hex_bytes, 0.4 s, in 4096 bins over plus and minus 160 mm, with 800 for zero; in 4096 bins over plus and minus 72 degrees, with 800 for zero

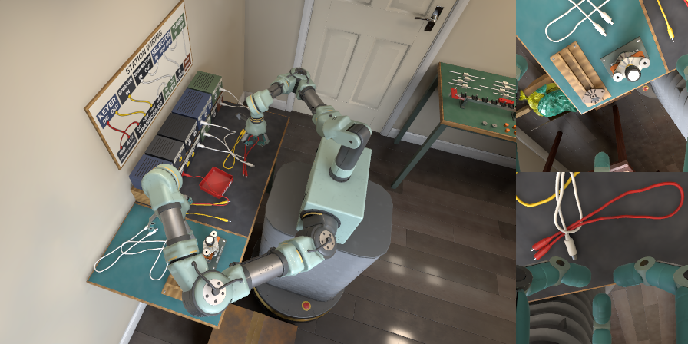R 43 1075 887, 0 100 0, 88 0 48, 24, tips 0 -20 133, 18 10 133, -17 10 133. L -198 880 394, 0 100 0, 29 0 96, 142, tips 0 82 147, 71 -41 147, -71 -41 147. Base. Camera 1190, 4 83 56, 100 -5 0

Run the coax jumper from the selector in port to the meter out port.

7006A08948038024BAD4E800800800800800800800800800800800800800800800000800800800800800800800800800800800800
